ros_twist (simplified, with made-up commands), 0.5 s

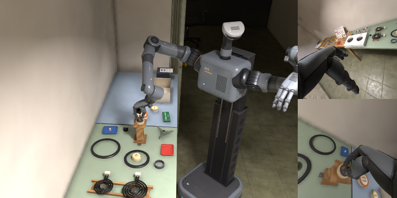R 546 -238 182, 0 0 -100, 41 -91 0, 0, tips 16 35 123, 24 57 124, 6 44 72, -13 41 64. L 340 502 547, 0 0 -100, -100 0 0, 96, tips 17 13 122, 29 -106 123, 6 -107 125, -18 -107 121. Camera 1549 922 1250, -58 -62 -52, -73 68 0

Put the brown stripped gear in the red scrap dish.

right_twist: {linear: {x: -0.002, y: 0.003, z: 0.061}, angular: {x: 0.00, y: 0.00, z: 0.02}}
right_gripper: {position: 0.000}
right_thumb: {thumb_x: 0.000, thumb_y: -0.010, thumb_z: 0.003}
right_index: {index_x: 0.000, index_y: 0.005, index_z: 0.002}
right_middle: {middle_x: 0.000, middle_y: 0.000, middle_z: -0.006}
right_ring: {ring_x: 0.000, ring_y: 0.002, ring_z: -0.007}
left_twist: {linear: {x: 0.000, y: 0.000, z: 0.000}, angular: {x: 0.00, y: 0.00, z: 0.00}}
left_gripper: {position: 0.096}
left_thumb: {thumb_x: 0.000, thumb_y: 0.000, thumb_z: 0.000}
left_index: {index_x: 0.000, index_y: 0.000, index_z: 0.000}
left_middle: {middle_x: 0.000, middle_y: 0.000, middle_z: 0.000}
left_ring: {ring_x: 0.000, ring_y: 0.000, ring_z: 0.000}
